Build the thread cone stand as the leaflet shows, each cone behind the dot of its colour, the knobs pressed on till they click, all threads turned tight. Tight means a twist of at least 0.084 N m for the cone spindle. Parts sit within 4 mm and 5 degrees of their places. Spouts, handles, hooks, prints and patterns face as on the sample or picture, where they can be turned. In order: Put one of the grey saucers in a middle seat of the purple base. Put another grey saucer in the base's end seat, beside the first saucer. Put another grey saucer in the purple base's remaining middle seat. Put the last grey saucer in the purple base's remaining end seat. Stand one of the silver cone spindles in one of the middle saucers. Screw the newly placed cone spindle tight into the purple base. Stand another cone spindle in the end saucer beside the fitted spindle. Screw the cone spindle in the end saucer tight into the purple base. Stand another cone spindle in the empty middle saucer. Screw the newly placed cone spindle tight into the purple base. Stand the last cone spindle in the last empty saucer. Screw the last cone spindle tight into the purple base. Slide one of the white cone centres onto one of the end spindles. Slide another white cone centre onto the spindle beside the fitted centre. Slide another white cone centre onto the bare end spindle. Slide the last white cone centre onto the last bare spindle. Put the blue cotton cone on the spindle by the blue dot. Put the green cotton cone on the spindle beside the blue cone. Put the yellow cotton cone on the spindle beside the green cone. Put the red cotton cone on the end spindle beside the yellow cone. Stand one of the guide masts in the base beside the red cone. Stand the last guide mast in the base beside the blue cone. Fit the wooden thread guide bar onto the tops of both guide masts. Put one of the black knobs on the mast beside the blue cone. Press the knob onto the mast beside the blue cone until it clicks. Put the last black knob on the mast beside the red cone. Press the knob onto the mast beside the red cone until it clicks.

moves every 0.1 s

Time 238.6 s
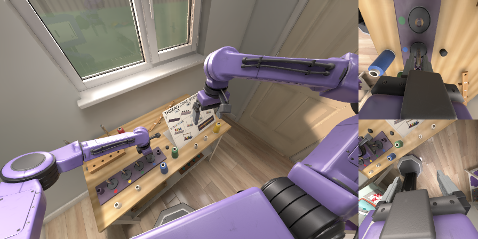C550 R529596326500600500595500531094e605540291 L454683327500600500452500588022e401590273

L500500500500479500500
L500499500500466500500e500495501
L500499500500459500500
L500499500500464500500
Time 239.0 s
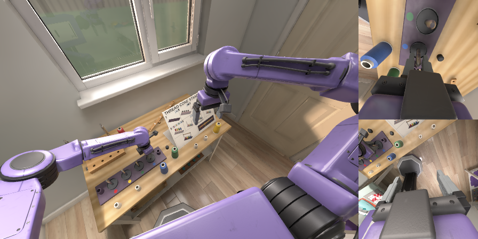C550 R529596326500600500595500531094e605540290 L454682327500600500427500569022e402589273

L500500500500477500500
hold
hold
hold
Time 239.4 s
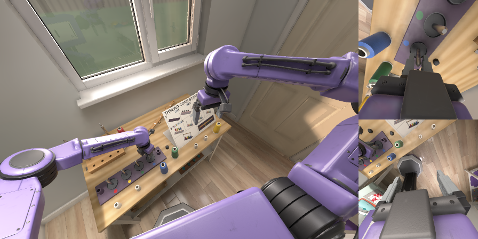C550 R529596326500600500595500531094e605540290 L454682327500600500415500553022e402587274

hold
L500499500500500500478
hold
hold
hold
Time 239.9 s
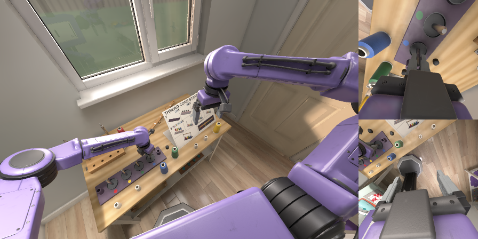C550 R529596326500600500595500531094e605540290 L454682327500600500415500553011e402587274

L500500500500508500500
L500500500500520500500e497504497
L500500500500532500500
L500500500500539500500
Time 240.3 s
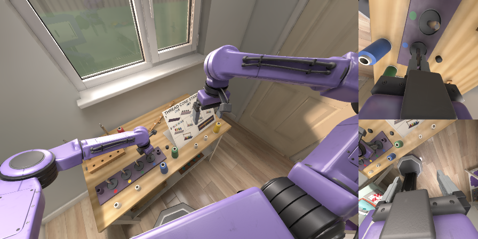C550 R529596326500600500595500531094e605540290 L454682327500600500430500571011e402588273

L500500500500534500500
L500500499500522500500
hold
hold
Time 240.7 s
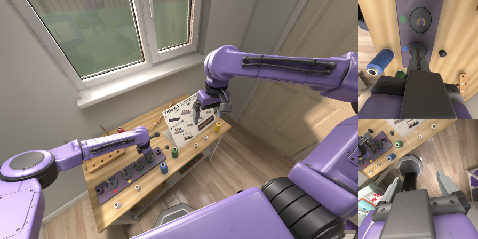C550 R529596326500600500595500531094e605540290 L454682327500600500449500586011e401589273

hold
hold
L500500500500500500511
hold
hold
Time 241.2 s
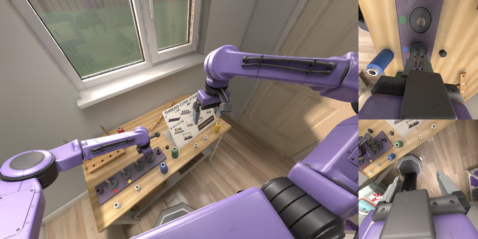C550 R529596326500600500595500531094e605540290 L454682327500600500449500586022e402589273

hold
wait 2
L500494500e497499498
L500486499e495496497
L500472499500498500500
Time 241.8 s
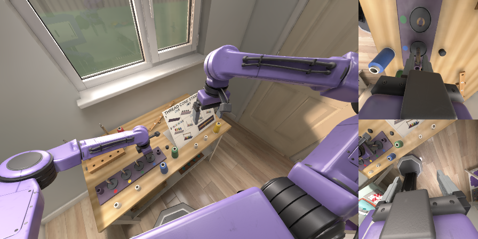C550 R529596326500600500595500531094e605540290 L454679327500600500449500586022e401589273

L500463498500493500500
L498466496500480500500
L497476494500467500500e492479496
L496486491500458500500e493484496
